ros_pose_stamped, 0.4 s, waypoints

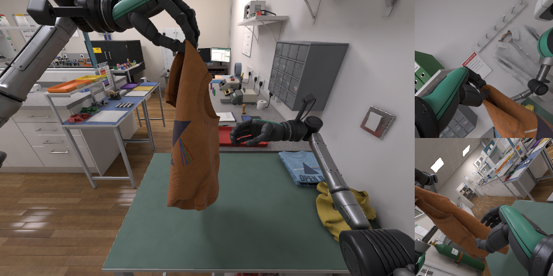R 509 -98 1197, -64 76 -10, 76 65 0, 41, tips 14 19 124, 21 74 125, 4 74 126, -12 75 122, -28 77 109. L 451 38 1429, -6 -72 -70, 22 67 -71, 0, tips 17 -46 121, 20 -60 126, 5 -57 125, -12 -53 121, -28 -55 109. Base. Head 0 30. Camera 103 0 1447, 85 0 -52, 0 -100 0
right_pose: {position: {x: 0.5093, y: -0.0985, z: 1.1967}, orientation: {x: -0.311, y: -0.674, z: -0.283, w: 0.607}}
right_gripper: {position: 0.0407}
right_thumb: {thumb_x: 0.0144, thumb_y: 0.0185, thumb_z: 0.1239}
right_index: {index_x: 0.0214, index_y: 0.0743, index_z: 0.1255}
right_middle: {middle_x: 0.0037, middle_y: 0.0742, middle_z: 0.1256}
right_ring: {ring_x: -0.0124, ring_y: 0.0751, ring_z: 0.1216}
right_little: {little_x: -0.0275, little_y: 0.0767, little_z: 0.1090}
left_pose: {position: {x: 0.4507, y: 0.0377, z: 1.4292}, orientation: {x: 0.115, y: 0.914, z: -0.390, w: 0.018}}
left_gripper: {position: 0.0000}
left_thumb: {thumb_x: 0.0171, thumb_y: -0.0460, thumb_z: 0.1214}
left_index: {index_x: 0.0203, index_y: -0.0598, index_z: 0.1258}
left_middle: {middle_x: 0.0045, middle_y: -0.0574, middle_z: 0.1247}
left_ring: {ring_x: -0.0121, ring_y: -0.0531, ring_z: 0.1214}
left_little: {little_x: -0.0280, little_y: -0.0550, little_z: 0.1093}
base: {forward: 0.0000, left: 0.0000, turn_left: 0.000}
head: {pan: 0.000, tilt: 0.525}

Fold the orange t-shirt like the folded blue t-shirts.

right_pose: {position: {x: 0.5091, y: -0.0986, z: 1.1966}, orientation: {x: -0.313, y: -0.675, z: -0.282, w: 0.606}}
right_gripper: {position: 0.0405}
right_thumb: {thumb_x: 0.0138, thumb_y: 0.0180, thumb_z: 0.1240}
right_index: {index_x: 0.0214, index_y: 0.0748, index_z: 0.1255}
right_middle: {middle_x: 0.0038, middle_y: 0.0745, middle_z: 0.1257}
right_ring: {ring_x: -0.0124, ring_y: 0.0753, ring_z: 0.1225}
right_little: {little_x: -0.0277, little_y: 0.0767, little_z: 0.1092}
left_pose: {position: {x: 0.4498, y: 0.0375, z: 1.4300}, orientation: {x: 0.114, y: 0.914, z: -0.389, w: 0.018}}
left_thumb: {thumb_x: 0.0183, thumb_y: -0.0610, thumb_z: 0.1139}
left_index: {index_x: 0.0205, index_y: -0.0448, index_z: 0.1198}
left_middle: {middle_x: 0.0047, middle_y: -0.0523, middle_z: 0.1224}
base: {forward: 0.0001, left: -0.0001, turn_left: 0.000}
